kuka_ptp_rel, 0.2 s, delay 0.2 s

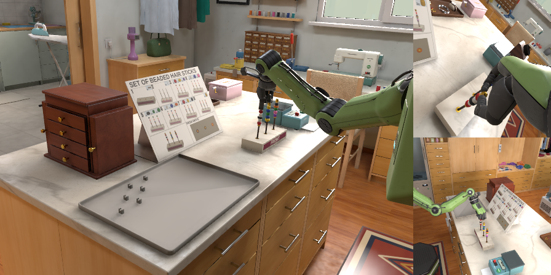R joints 46 43 71 -101 51, 550 -579 157, 0 0 -100, 21 -98 0, 1, tips 18 34 106, 18 57 108, 7 44 68, -10 40 60. Torso joints 711. Base. Camera 193 725 551, 38 -85 -36, -91 -42 4

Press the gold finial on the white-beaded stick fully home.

PTP_REL {A1 0.20, A2 -0.44, A3 0.00, A4 0.53, A5 -1.10}
GRIP(0.1)
SET_middle({middle_x 0.0, middle_y 1.0, middle_z -1.6})
SET_ring({ring_x 0.0, ring_y 0.8, ring_z -1.0})
